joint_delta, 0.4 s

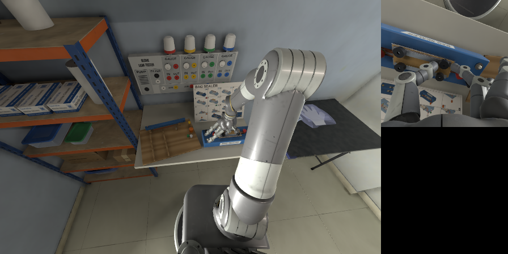R joints 11 28 5 117 -15 40 -125, 533 -59 952, 0 0 -100, -36 93 0, 29, tips 0 -28 176, 30 123 158, 0 25 177, -30 118 163. Torso joints 822. Base. Camera 15 158 1684, 61 1 -79, 2 -100 0

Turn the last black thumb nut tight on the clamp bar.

R574510586498427503176491t500505500i500502499m500495501r500507494 B500500500
